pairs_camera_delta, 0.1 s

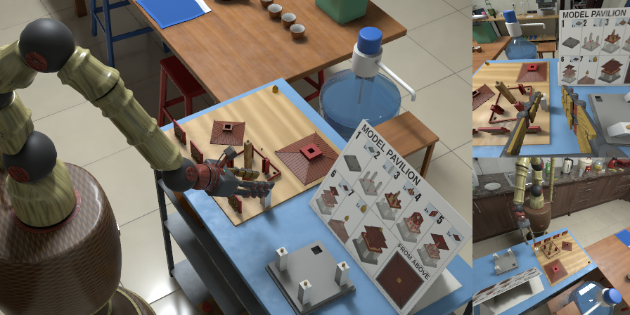R 58 63 1773, 68 8 73, 54 62 -58, 46. Camera 1507, -1 -68 -73

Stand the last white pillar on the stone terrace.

position x=-12 y=-9 z=+17 rotation rx=+1.5 ry=-2.7 rz=-5.0
